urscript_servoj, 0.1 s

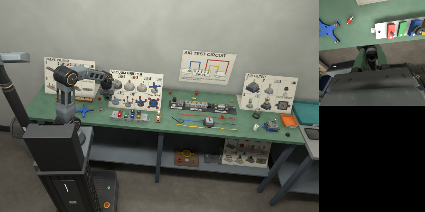R joints 34 6 121 0 52 -30, 358 -204 189, 1 0 -100, -7 -100 0, 27. Torso joints 532. Base. Camera -934 -447 1323, 73 -7 -68, -5 -100 5
servoj([0.6012, 0.1081, 2.1155, 0.0008, 0.9101, -0.5310])
rq_move(182)
set_torso([0.532])
set_base([0.000, 0.000, 0.0000])

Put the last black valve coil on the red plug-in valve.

servoj([0.6017, 0.1059, 2.1170, 0.0005, 0.9100, -0.5314])
rq_move(203)
set_base([0.013, 0.000, -0.0631])
